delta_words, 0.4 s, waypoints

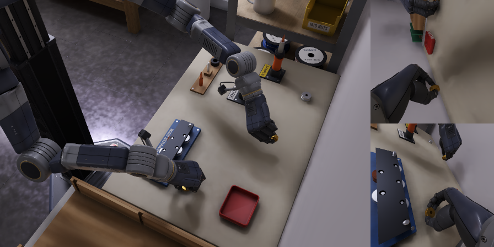R -14 965 515, 0 100 0, 95 0 30, 22, tips 15 27 124, 24 62 125, 6 64 125, -10 43 56, -22 42 51. L 241 920 644, 68 70 -20, 33 -4 94, 0, tips 15 -35 124, 16 -57 125, 6 -44 65, -10 -41 57, -21 -41 52. Base. Camera 1833, -1 80 61, 100 2 0

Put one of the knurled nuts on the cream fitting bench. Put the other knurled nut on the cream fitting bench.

R right 0 tipaway 0 close 15t501516495i498492497m500493497r500500500l501499500 L left 89 away 18 ccw 13 tipleft 9 close 1t503483494i503516493m500500498r499500500l500499499 B500500500
